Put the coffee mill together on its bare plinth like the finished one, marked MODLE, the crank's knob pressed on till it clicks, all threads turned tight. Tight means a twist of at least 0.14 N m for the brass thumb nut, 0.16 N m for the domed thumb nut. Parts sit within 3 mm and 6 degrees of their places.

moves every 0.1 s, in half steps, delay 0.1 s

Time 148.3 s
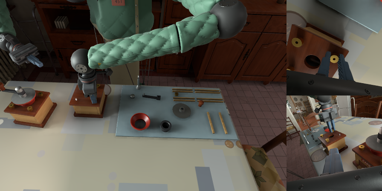C549 R384637411584522450448500414000e296563542 L450656375500600500509500400019e570564389

L502496502498608500500
L502496502500608500500e488504497
L502496504500610500500
L502496504498610500500e494502500
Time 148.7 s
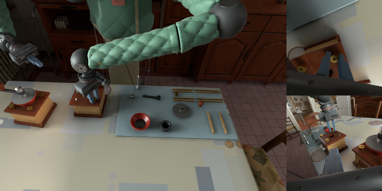C549 R384637411584522450448500414000e295563542 L450656375500600500434500425019e570564389

L500496502498610500500
L500496502500610500500e492502498
L500496502500608500500
L502496502500610500500e494502498
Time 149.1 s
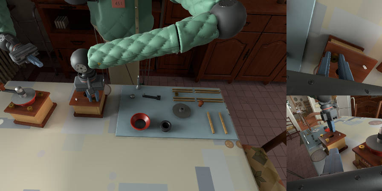C549 R384636411584522450448500414000e296564542 L450656375500600500400500499019e570564389

L502496504500610500500
L502496502500610500500e492506498
L502496502500610500500
L502496502500602500500e490504497
